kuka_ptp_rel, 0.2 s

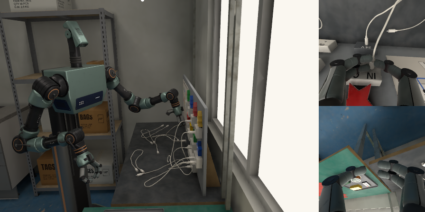R joints -30 13 138 8 -85 -80, 334 -261 93, 38 0 -93, 0 100 0, 22, tips 0 -20 130, 12 19 130, -12 19 131. L joints 16 35 98 28 -98 -62, 536 442 160, 26 12 -96, -43 90 0, 4, tips 0 13 131, 12 -7 131, -12 -11 132. Torso joints 762. Base. Camera 1076 -1014 740, -42 86 -27, 90 43 -3

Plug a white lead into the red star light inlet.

R: PTP_REL {A1 0.04, A2 0.06, A3 -0.04, A4 0.05, A5 0.00, A6 0.04}
L: PTP_REL {A1 0.04, A2 -0.06, A3 -0.04, A4 -0.06, A5 -0.02, A6 -0.03}
L: GRIP(17.9)
L: SET_thumb({thumb_x 0.0, thumb_y 16.5, thumb_z 6.4})
L: SET_index({index_x 0.0, index_y -16.3, index_z 4.7})
L: SET_middle({middle_x 0.0, middle_y -15.1, middle_z 4.4})
